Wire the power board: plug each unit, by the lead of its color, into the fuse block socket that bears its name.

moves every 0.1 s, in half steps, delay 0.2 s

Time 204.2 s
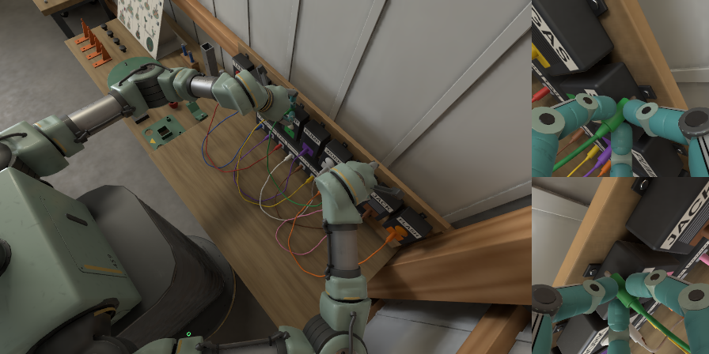C566 R563657320551574543443567452011t500489644i513506645m487506646e527634228 L517656375551574543557433548011t500511645i512495646m486494646e424634374

hold
hold
hold
hold
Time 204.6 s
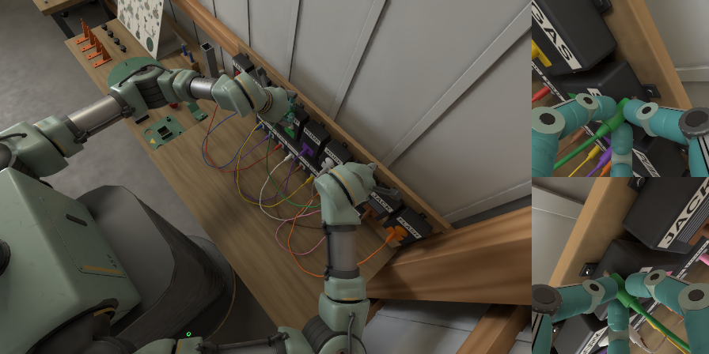C566 R563657320551574543443567452011t500489644i513506645m487505645e527635228 L517657375551574543557433547011t500512645i512495646m486494646e424634374

R496502501508502490500i498500499m502500499 L496502501508500490500i497500499m503500499
R494504498516502478500i499500500m501500500 L494506498518500479500i499500500m501500500
R492508497523504470500t500499500i501501500m499501500 L492510497523500470500t500502500i501499500m499499500
R491512497527502467500 L493512495527500467500m499499500
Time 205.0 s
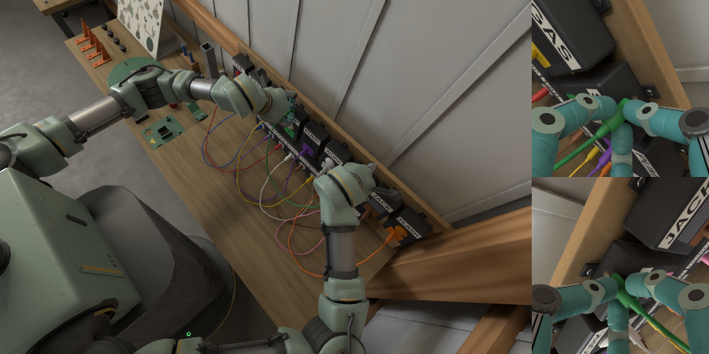C566 R563657320555570545446571455011t500489644i513506645m487505645e526636226 L517657375555570546554429545011t500512645i512495646m486494646e423636375

R492514497527502467500 L494514498527500467500t500501500i501499500
R494512498526502469500 L495512496524500468500
R494508500518502479500 L495508496516502478500
L496506499508500488500
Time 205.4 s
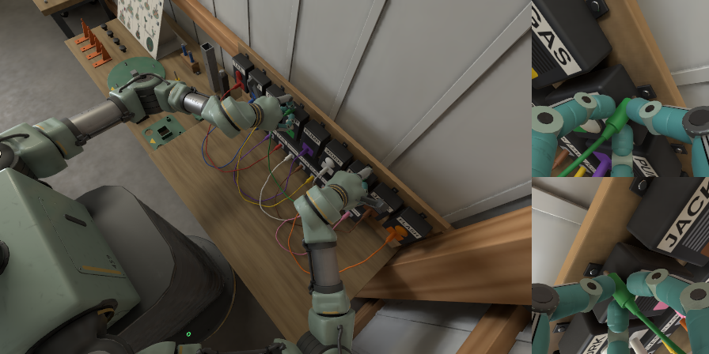C566 R563659319567551553460586468015t500486645i514507645m486506646e524645220 L517658375566551555539414533014t500514645i514494646m485493646e418644376

Rt500503499i499499500
R497502501501500498500 Lt500497499
Rt500504499 Lm501500500
Rt500498501i498501501m502500501 Lt500502501i497499501m503500501
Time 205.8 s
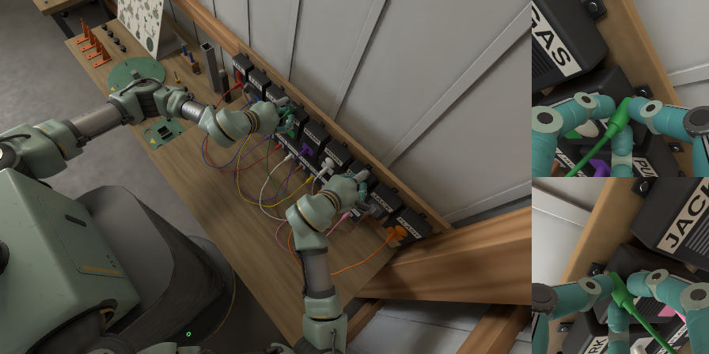C566 R563659319570545555464589472015t500485645i514506645m486506645e524648218 L516658375569545557535411529015t500515645i514494646m485493646e417646376

Rt500497501i497500501m503500501 Lt500503501i497500501
Lm504501501
Rt500506498i494497497m506498497 Lt500495498i494502497m506502497
Rt500508497i494497496 Lt500483491i480510486m521510486
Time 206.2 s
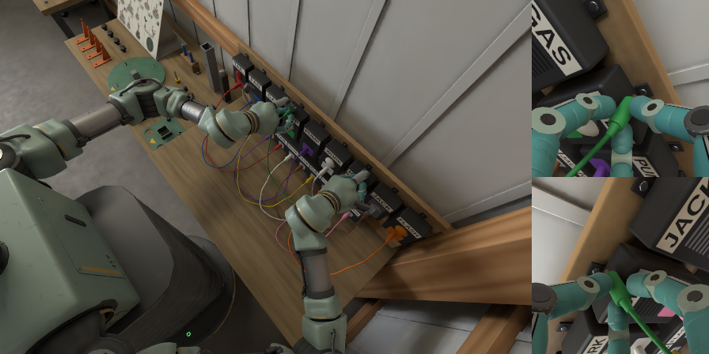C566 R562659319570545555465589472014t500482646i513507647m488505646e523648218 L516658374569545557535411529015t500518646i512495647m486494647e417647376

Rt500509496i493496495m507497496 Lt500473484i468516473m532516473
Rt500509496i493495495m507497496 Lt500472482i467517470m533517470
Rt500510496i492495495m508496496 Li468516472m532517472
R497498501t500510496i491494495m509495495 L496500499
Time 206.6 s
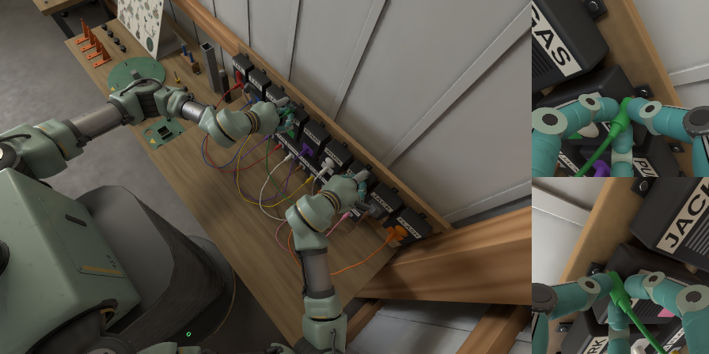C566 R563659319570545555465589472011t500484646i511506645m489505645e523648218 L517659375569545557535411529009t500514645i510496644m489495645e417647376

R497496501t500511495i490493494m510495494 L496498499
R496492499t500512495i489492494m511494494 L496494499i468516472
R488486492t500512494i488492492m512493493 L493488495
R475482480t500513494i487491492m512492493 L488484492
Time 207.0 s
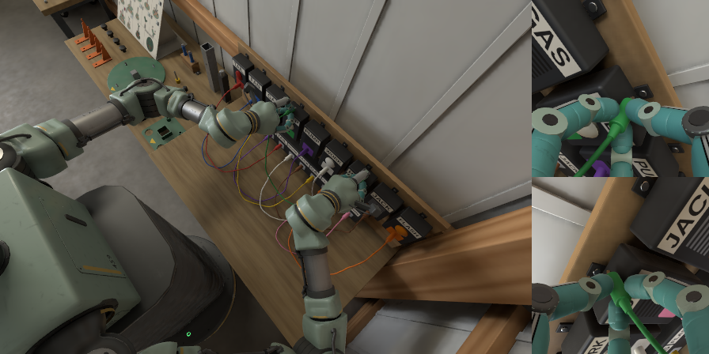C566 R563659320570545555465589472011t500485646i511506645m489505645e524648218 L517658375569545557535411529008t500513644i510496644m489495645e417646376

R453486460t500513493i486490491m513492492 L480482484
R435500439501500498500t500514493i485490491m514491491 L472484477501500498500
R431532426501498498500t500515492i484489490m515491490 L460492469503500499500
R436560424t500516492i483489489m516490490 L452500462503500497500
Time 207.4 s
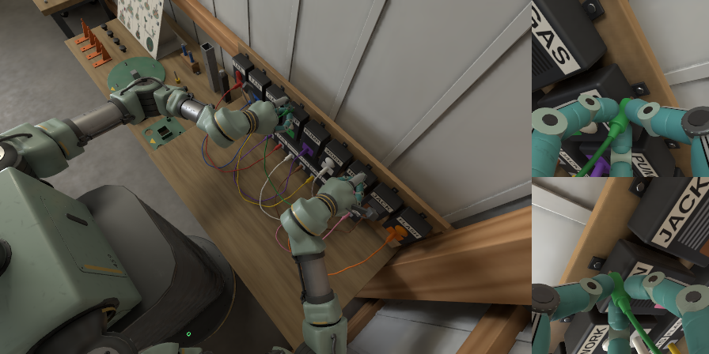C566 R557658314570545555465589472010t500486646i511506645m489505645e523647213 L515657373569545557535411529008t500513644i510496644m489495645e417646376

R446586425503498499500t500516491i483488488m517490489 L453514460
R455598431t500517490i482488487m518489488 L458528462
R465606443503498497500t500518490i481487487 L469546468501500498500
R477608458i480487486m519488487 L477558475503500497500
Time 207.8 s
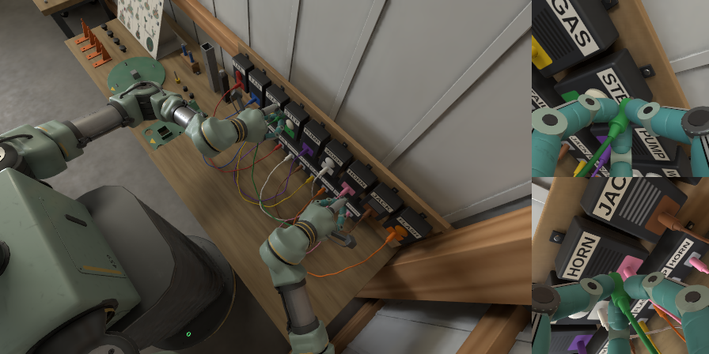C566 R548670301570544556466590473009t500486646i511506645m490505645e519653199 L507658366569544557534410528008t500513644i510496644m489495645e415651376

R495612479t500519489i479486485m520488486 L486566480
R513612498501500498500t500520488i478486484m521487485 L490564486
R529614519501498498500 L496556492501500498500i467516471
R537612532t500522486i477485482m523487483 L503550499
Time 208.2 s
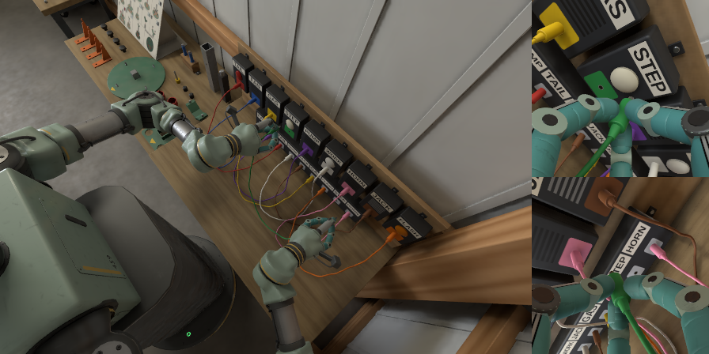C566 R546686296570542557467591473009t500486646i511505645m490504644e514658193 L505667363570542558533409527008t500513644i510496644m489495645e413657374

R534598542501498498500 L509544505501500498500
R526580547t500523486i475484481m524486482 L511540510
R511558557501500498500t500523485i475483479m525485480 L514536514
R499542563t500524485i474483479m526484480 L515532516
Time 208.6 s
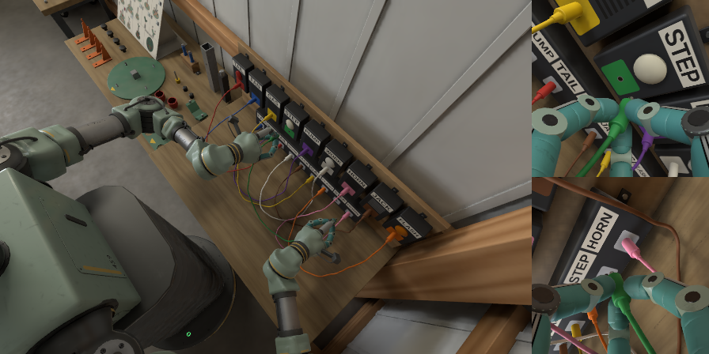C566 R552707302570541558468591474009t500487645i511506645m490504644e511668199 L506677363570541558532409526008t500513644i510496644m489495645e411661373

R492528565t500525484i473482478m526484479 L514528515
R491518556i472482477m527484478 L511520510501500498500
R493510538i470483474m530484475 L506512506
Rt500526483i469483473m530484474 Li467515471
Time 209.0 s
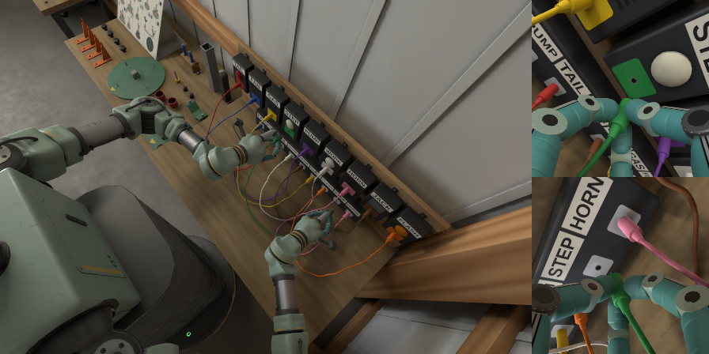C566 R552713313570541558468591474008t500487645i511505645m490504644e509674209 L509683365570541558532409526008t500513644i510496644m489495645e411662372

Rt500527482i468482472m531484473
Rm532483472
hold
hold
hold
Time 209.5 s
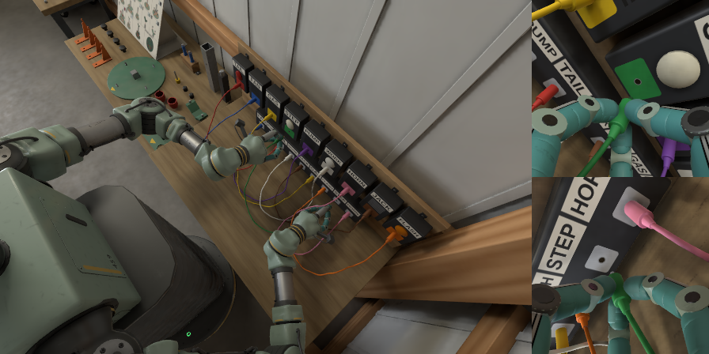C566 R552714315570541558469591474008t500487645i510506645m490504644e509675212 L510684366570541558531409526008t500513644i510495644m489495645e411662372

hold
L495496502
hold
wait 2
R504496506504500495500 L509496510499498502500
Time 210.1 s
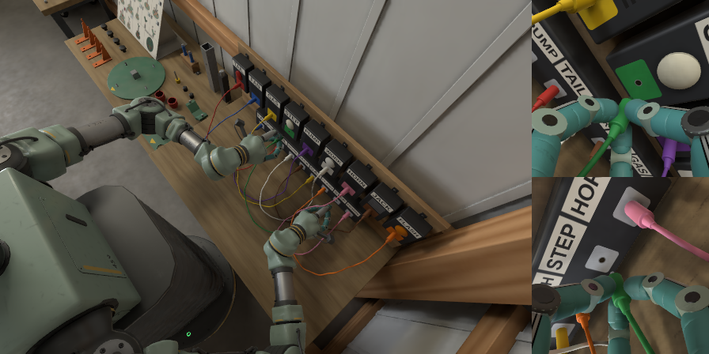C566 R552714315570541558469591474008t500487645i510506645m490504644e509675212 L510684366570541558531409526008t500513644i510495644m489495645e411662372

R510498512508500490500 L519496517
R515500516510500489500 L524494521497496501500
R517500517508500488500 L522496521497498501500
R517498517 L517496517
R515496516504500495500 L514496515
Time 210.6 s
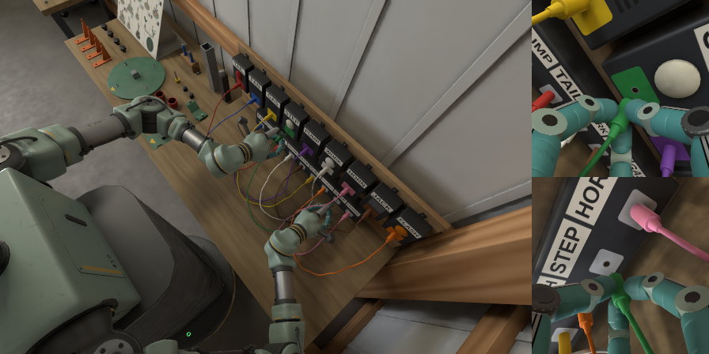C566 R554714317572535560473594478008t500487645i510506645m490504644e508677214 L513683369569542559532409527008t500513644i510495644m489495645e413660372

R515496516 L512496515
R516496514 L513498517
R519498517 L516498521
R523498519 L517498523
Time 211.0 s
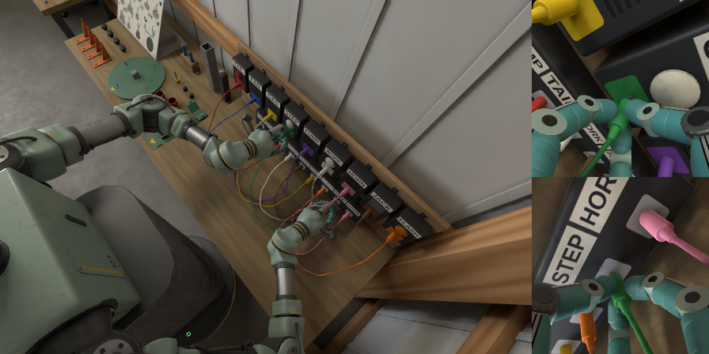C566 R557714319573532561476595480008t500487645i510506645m490505644e507677216 L515683371569542559532409528008t500512644i509495644m489494645e414658372

R521498518 Lt500477485i468516473m533518473
L514500520t500477485i469519473m533519472
L511500517
hold
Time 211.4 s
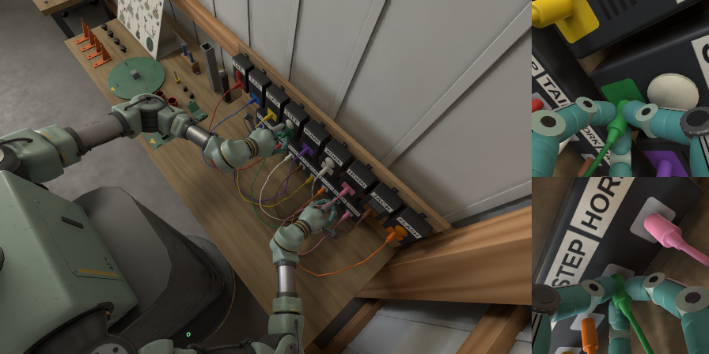C566 R558714321573532561476595480008t500488644i510507645m491505644e508677218 L516683372569542559532409528008t500511643i509493644m488494645e415657372

hold
R505496504 L502498507
R498496499m531483473 L496498501t500482489i475515481m526515480
R496496499t500518489i476485481m523487482 L496496501t500494497i491506495m510506495
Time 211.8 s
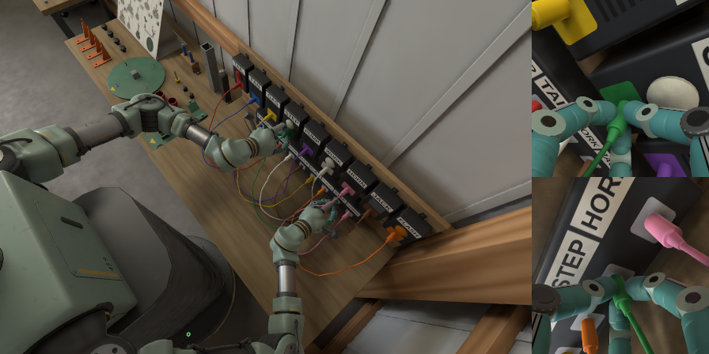C566 R558714321573532561475595480008t500488644i510507645m491505644e508677218 L516683372569542559532409528008t500511643i509494644m488494645e415658372

Rt500502498i494496496m505497496 L496496501t500501500i500499500m500499500
R498496499t500491502i508504502m491506502 Lt500502500i501499500m499499500
Rt500490502i510506502m489507503 Lt500503500i502499500m498499500
Rt500489502i511506502m489508503 Lt500504500i503499500m497499500
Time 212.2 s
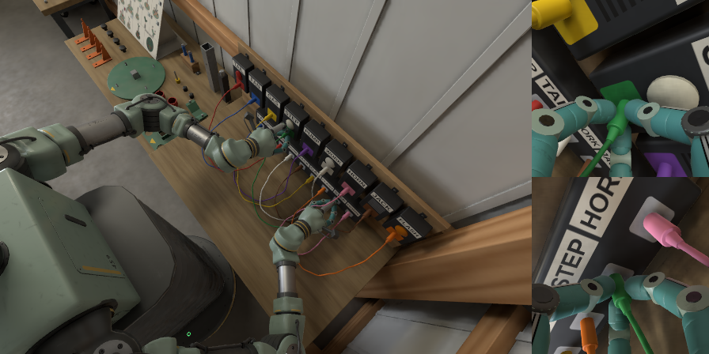C566 R558714320573532561475595480012t500485645i512507645m489506644e508677217 L516683372569542559532409528012t500513644i511492645m486492646e415658372

Rt500495501i506503501m494504502 Lt500508501i507496501m495497500
Ri501501500m499501500 Lt500506502i507496502m494496501
Lt500506503i506497502m496497501
Lt500507503
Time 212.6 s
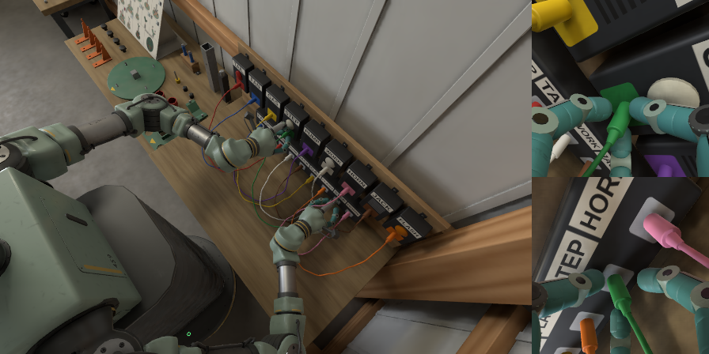C566 R558714320573532561476595480032t500477646i521512647m479512647e508677217 L516683372569542559532409528023t500518644i516490645m482490646e415658372

R494496498 L494494498t500507502i502500500
R479490486t500501500 L481486487t500508503
R463482472 L465474473t500508503i501500500
R448470460 L449466458t500508502
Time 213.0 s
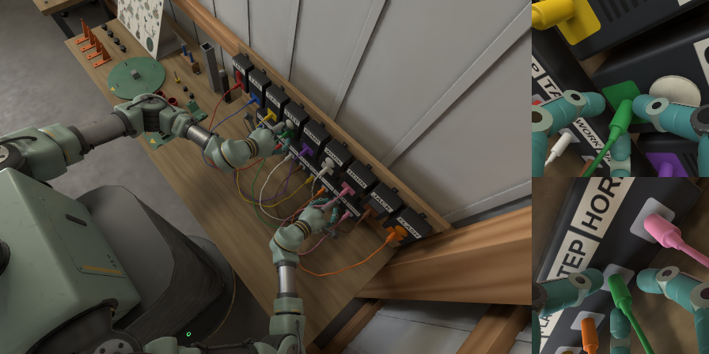C566 R557714320573532561475595480032t500476647i520512647m480512646e507677216 L515683371569542559532409528028t500521646i519489646m480488647e414659372

R442458454 L437462450t500503501
R437438450 L425454441t500498499
R434422447 L411448439t500496499
R428412445 L399444449e479536493
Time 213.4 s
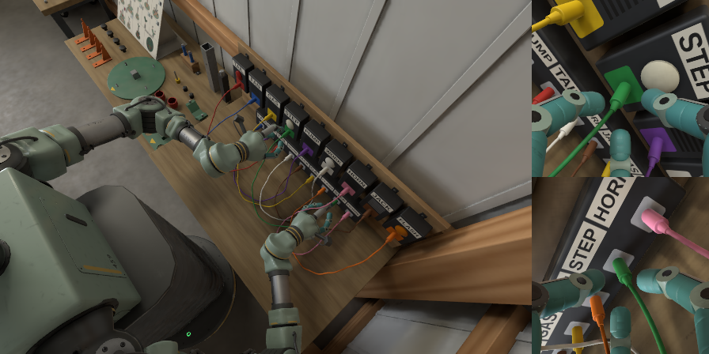C566 R549708313573532561475595480031t500477647i520512647m480512646e507677207 L506677363569542559532409528033t500527648i520489647m480488647e411662372

R423412441 L391444465e470538496
R423420441 L388450487e459536502
R427432442e498482457 L393454502e453534502
R438448453e497486467 L407464509e456528503
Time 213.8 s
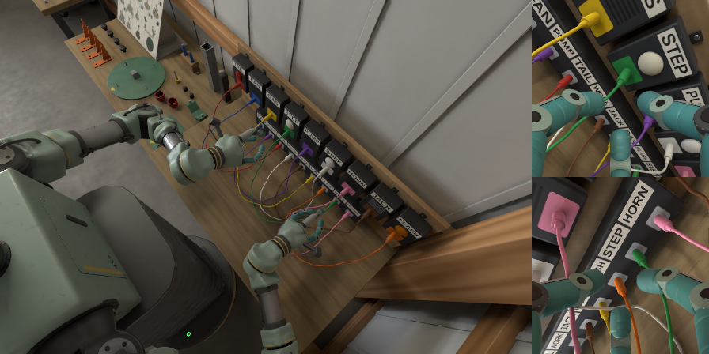C566 R537694303573532561475595480031t500477647i520512647m480512646e506674198 L489668356569542559532409528031t500524647i520489647m480488647e406669371

R451462464e496490475 L428472510e465522502
R469478478e496498488 L457484506e480512501
R485488488500500500500e498500495 L480490503
hold
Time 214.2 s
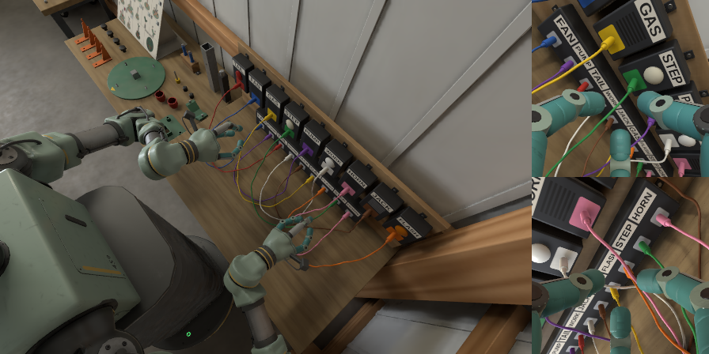C566 R528687296573532561475595480031t500477647i520512647m480512646e506672193 L476663357569542559532409528031t500524647i520489647m480488647e400673371

hold
L496498499
hold
hold
hold
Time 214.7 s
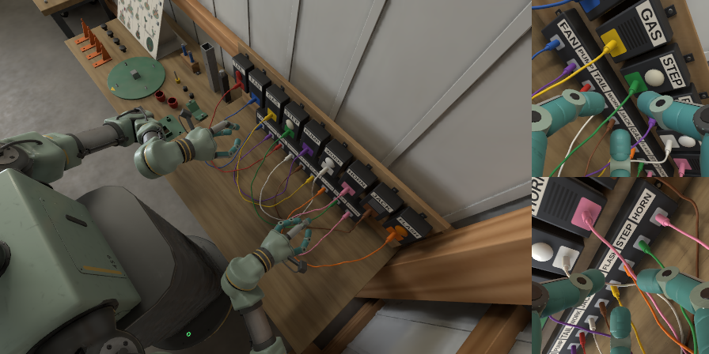C566 R528687295573532561475595480031t500477647i520512647m480512646e506672193 L476663358569542559532409528031t500524647i520489647m480488647e400674371

R496496501 L496498499
hold
hold
hold
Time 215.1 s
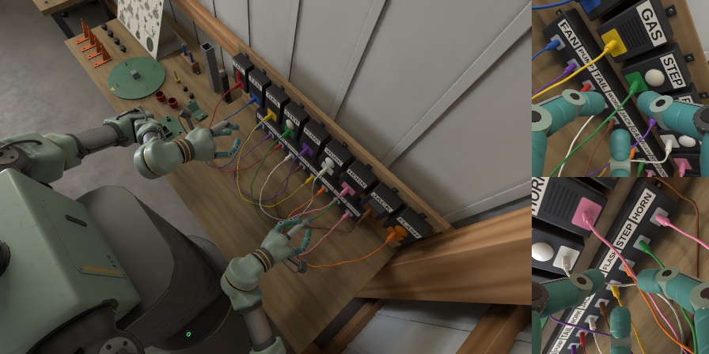C566 R528686295573532561475595480031t500477647i520512647m480512646e506672193 L476663358569542559532409528031t500524647i520489647m480488647e400674371

hold
hold
hold
hold
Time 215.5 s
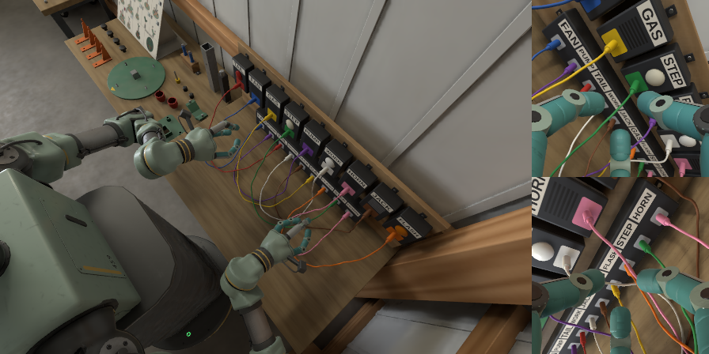C566 R527686295573532561475595480031t500477647i520512647m480512646e506672193 L476663358569542559532409528031t500524647i520489647m480488647e399674371

done
